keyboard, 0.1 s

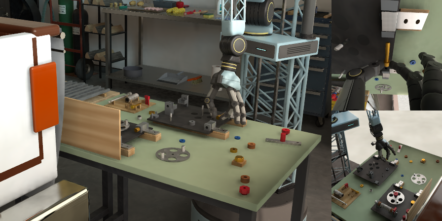R 224 611 1799, -17 95 -26, 84 0 -54, 10, tips 0 -18 176, 30 93 177, 0 15 178, -30 93 177. Base. Camera 674, 1 32 95, 100 -2 0

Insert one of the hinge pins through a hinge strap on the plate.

> d1 f3 w1 x10
